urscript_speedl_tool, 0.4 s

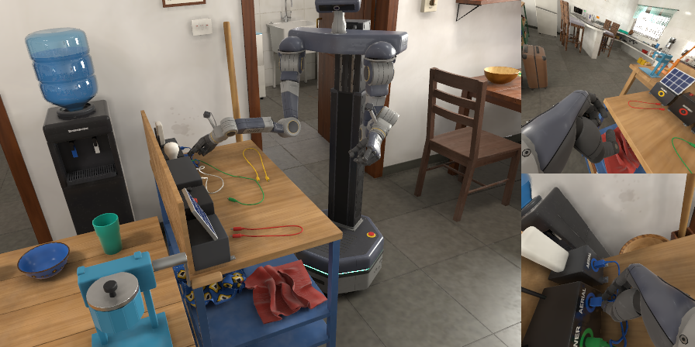R -365 760 1690, -79 51 -35, -19 34 92, 0, tips 12 38 124, 17 52 125, 7 44 67, -10 41 59, -21 40 53. L 296 664 1343, -81 57 -13, -16 0 99, 12, tips 17 -28 107, 18 -67 107, 6 -43 74, -10 -40 66, -22 -40 59. Base. Camera 815, -3 46 89, 100 6 0

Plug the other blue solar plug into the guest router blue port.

speedl(in_tool([0.000, 0.001, -0.001, 0.00, 0.00, 0.00]), a=5) # right
rq_move(203) # right
set_thumb([0.005, -0.037, 0.004]) # right
set_index([-0.001, 0.032, 0.002]) # right
set_middle([0.000, -0.001, 0.012]) # right
set_ring([0.000, -0.001, 0.010]) # right
set_little([-0.002, 0.000, 0.008]) # right
speedl(in_tool([0.001, 0.001, 0.000, 0.00, 0.00, 0.00]), a=5) # left
rq_move(221) # left
set_thumb([0.000, 0.000, 0.000]) # left
set_index([0.000, 0.000, 0.000]) # left
set_middle([0.000, 0.000, 0.000]) # left
set_ring([0.000, 0.000, 0.000]) # left
set_little([0.000, 0.000, 0.000]) # left
set_base([0.000, 0.000, 0.000])
